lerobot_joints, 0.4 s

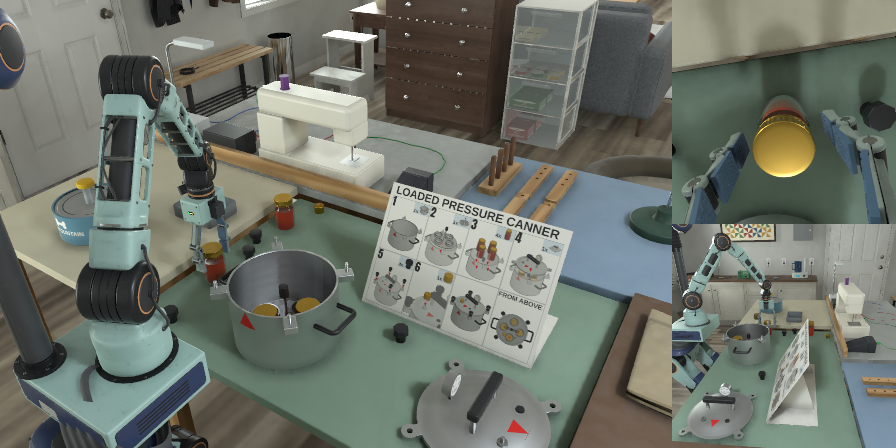R joints -25 29 4 113 -3 38 115, 423 209 835, 0 0 -100, 99 10 0, 84. Torso joints 298. Base. Camera -410 -775 1692, 69 49 -53, 56 -83 -4
{"j1.pos": -25.2, "j2.pos": 28.9, "j3.pos": 3.5, "j4.pos": 113.4, "j5.pos": -3.1, "j6.pos": 37.6, "j7.pos": 114.9, "grip.pos": 61, "t1.pos": 298.1, "forward.pos": 0.0, "left.pos": 0.0, "turn_left.pos": 0.0}

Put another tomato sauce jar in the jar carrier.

{"j1.pos": -25.2, "j2.pos": 29.0, "j3.pos": 3.5, "j4.pos": 113.4, "j5.pos": -3.1, "j6.pos": 37.6, "j7.pos": 114.9, "grip.pos": 33, "t1.pos": 298.1, "forward.pos": -0.1, "left.pos": 0.0, "turn_left.pos": 0.0}
